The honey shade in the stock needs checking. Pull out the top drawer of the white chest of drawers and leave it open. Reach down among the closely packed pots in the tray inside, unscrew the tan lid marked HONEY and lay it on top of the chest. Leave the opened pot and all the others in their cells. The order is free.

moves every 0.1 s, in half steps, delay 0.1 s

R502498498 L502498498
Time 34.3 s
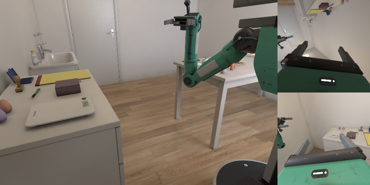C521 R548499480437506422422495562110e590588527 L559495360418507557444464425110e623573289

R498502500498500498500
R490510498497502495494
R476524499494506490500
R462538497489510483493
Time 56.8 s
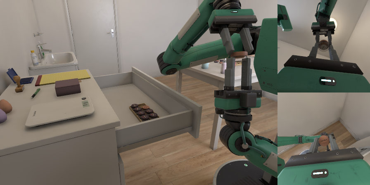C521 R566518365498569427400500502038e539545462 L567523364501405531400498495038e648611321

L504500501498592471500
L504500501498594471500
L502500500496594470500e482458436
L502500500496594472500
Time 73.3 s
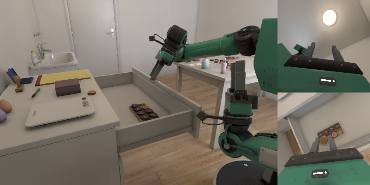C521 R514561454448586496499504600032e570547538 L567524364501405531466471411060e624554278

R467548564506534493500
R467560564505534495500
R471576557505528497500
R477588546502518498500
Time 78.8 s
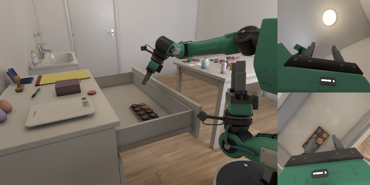C521 R508572473455588514530500596060e577544545 L567524364501405531466471411060e624554278

hold
hold
hold
hold
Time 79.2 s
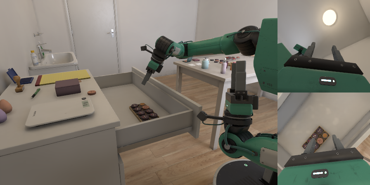C521 R508572473455588514530500596060e577544545 L567524364501405531466471411060e624554278

done
